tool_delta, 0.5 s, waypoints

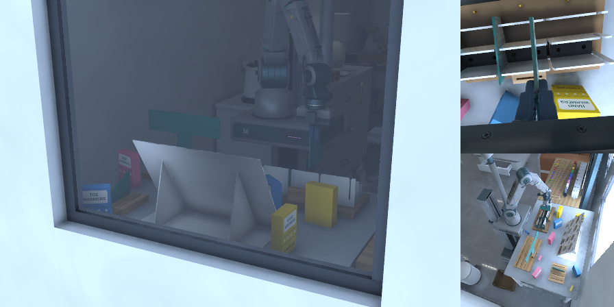R 265 518 1809, 0 100 0, 87 0 -49, 3. Base. Camera 1507, 0 29 96, 100 1 0

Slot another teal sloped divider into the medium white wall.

R513526511500499496497 B500500500
